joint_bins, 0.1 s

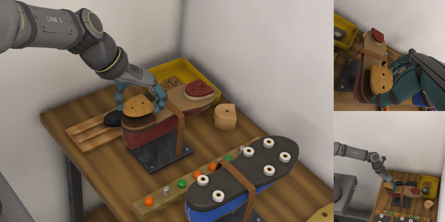R joints 7 0 31 123 -46 43 86, 445 83 174, 1 1 -100, 85 -52 0, 59, tips 13 4 104, 17 75 105, 3 74 105. Torso joints 518. Base. Camera -43 -575 914, 48 56 -68, 80 -60 6

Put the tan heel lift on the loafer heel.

128 129 128 128 126 127 130 138 128 128 128 128 128 128 128 128 128 128 128 128 128
